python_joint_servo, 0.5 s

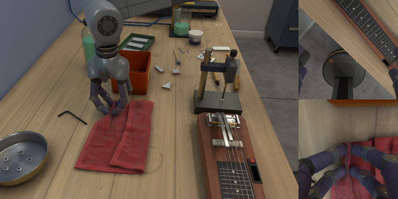R joints 52 72 -55 58 -99 82 28, 600 -647 24, 0 0 -100, -71 71 0, 4, tips 22 -11 177, 22 13 177, -22 9 178, -22 -13 178. L joints 101 20 -89 74 -82 97 -35, 615 -44 275, 0 0 -100, 0 -100 0, 151, tips 22 88 176, 22 -88 176, -22 -88 176, -22 88 176. Torso joints 612. Camera 885 -134 504, -50 -60 -62, -77 64 1
right.servo_j([0.902, 1.248, -0.964, 1.004, -1.721, 1.431, 0.492])
right.gripper.move(0.004)
right.move_thumb(0.022, -0.011, 0.177)
right.move_index(0.022, 0.013, 0.177)
right.move_middle(-0.022, 0.009, 0.178)
right.move_ring(-0.022, -0.013, 0.178)
left.servo_j([1.755, 0.343, -1.556, 1.299, -1.423, 1.691, -0.604])
left.gripper.move(0.151)
left.move_thumb(0.022, 0.088, 0.176)
left.move_index(0.022, -0.088, 0.176)
left.move_middle(-0.022, -0.088, 0.176)
left.move_ring(-0.022, 0.088, 0.176)
torso.move(0.612)

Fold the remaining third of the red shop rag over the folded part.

right.servo_j([0.821, 1.477, -0.960, 1.373, -1.680, 1.326, 0.681])
right.gripper.move(0.000)
right.move_thumb(0.022, 0.001, 0.173)
right.move_index(0.022, 0.000, 0.172)
right.move_middle(-0.022, -0.003, 0.172)
right.move_ring(-0.022, 0.001, 0.172)
left.servo_j([1.755, 0.342, -1.557, 1.297, -1.423, 1.691, -0.605])
